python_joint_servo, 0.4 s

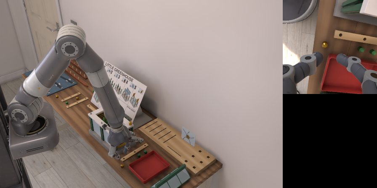R joints 25 33 12 134 -18 11 -31, 442 -77 918, 8 5 -100, 88 47 10, 25, tips 0 -25 176, 30 125 157, 0 23 178, -30 123 159. Torso joints 877. Camera 189 -1141 2026, 27 78 -57, 94 -34 -2
arm.servo_j([0.443, 0.579, 0.210, 2.342, -0.322, 0.197, -0.548])
arm.gripper.move(0.025)
arm.move_thumb(0.000, -0.025, 0.176)
arm.move_index(0.030, 0.125, 0.157)
arm.move_middle(0.000, 0.023, 0.178)
arm.move_ring(-0.030, 0.123, 0.159)
torso.move(0.877)

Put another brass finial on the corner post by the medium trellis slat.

arm.servo_j([0.399, 0.675, 0.146, 2.320, -0.333, 0.109, -0.524])
arm.move_index(0.030, 0.124, 0.157)
arm.move_ring(-0.030, 0.125, 0.156)
